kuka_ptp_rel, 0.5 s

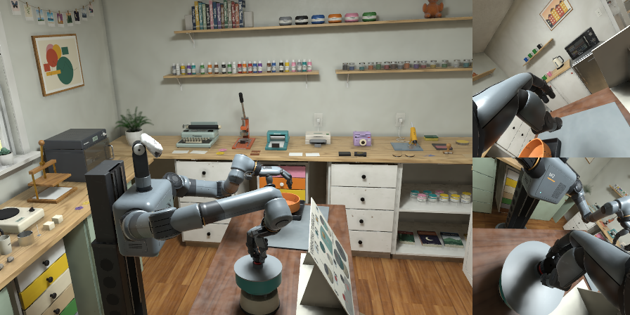R joints 105 70 -92 70 148 -107 -100, 550 -288 194, 0 0 -100, -62 78 0, 30, tips 17 20 123, 25 67 125, 6 66 125, -13 40 67. L joints 51 48 -28 122 19 -99 59, 618 184 244, 44 10 -89, -87 -20 -45, 44, tips 16 -17 123, 26 -77 125, 6 -77 125, -15 -77 121. Torso joints 544. Base. Camera 688 -1487 943, -15 94 -31, 99 15 -5

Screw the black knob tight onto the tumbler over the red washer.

R: PTP_REL {A1 1.92, A2 0.88, A3 -2.56, A4 0.69, A5 1.50, A6 1.90, A7 1.83}
R: GRIP(13.1)
R: SET_thumb({thumb_x 0.9, thumb_y 12.5, thumb_z -1.7})
R: SET_index({index_x -0.1, index_y -6.1, index_z -1.5})
R: SET_middle({middle_x 0.0, middle_y 0.5, middle_z -1.6})
R: SET_ring({ring_x 0.1, ring_y 0.1, ring_z -5.3})
L: PTP_REL {A1 0.25, A2 0.03, A3 0.22, A4 0.01, A5 0.25, A6 -0.22, A7 -0.13}
L: GRIP(43.9)
SET_torso({t1 -2.3})
